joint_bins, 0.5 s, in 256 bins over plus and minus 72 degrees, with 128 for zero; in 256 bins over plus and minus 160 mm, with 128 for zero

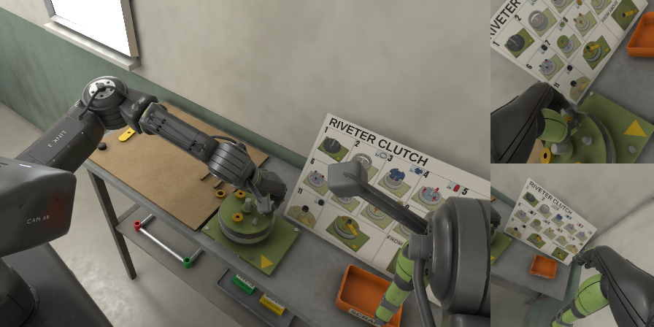R joints 6 125 38 98 -61 87 -152, 357 -340 382, 0 0 -100, 100 0 0, 96, tips 15 -12 123, 21 106 124, 4 106 125, -13 107 122, -28 104 102. L joints 107 15 -98 97 71 -70 71, 501 -49 100, -1 0 -100, -96 29 1, 0, tips 18 -43 123, 16 -60 123, 7 -45 63, -10 -43 56, -22 -42 51. Torso joints 321. Base. Camera 79 -305 736, 56 44 -70, 67 -74 7

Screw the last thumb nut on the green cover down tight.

128 128 128 128 128 128 128 255 128 128 128 128 128 128 128 128 128 128 128 128 128 128 128 126 131 130 128 130 134 116 0 126 149 140 125 109 137 127 129 137 128 131 136 128 130 135 128 128 128 128
